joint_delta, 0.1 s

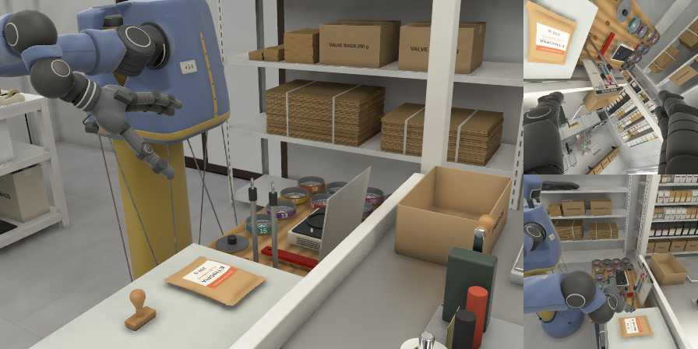R joints 45 98 -35 94 -65 52 -4, 620 -667 1224, 37 72 -59, -48 69 54, 152, tips 0 -92 177, 15 90 178, -15 90 178. Torso joints 720. Base. Camera 1410 -1474 1556, -53 77 -36, 83 55 -4

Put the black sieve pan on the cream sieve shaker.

R528457475506516510517500t500500500i500500500m500500500 T499 B500500500
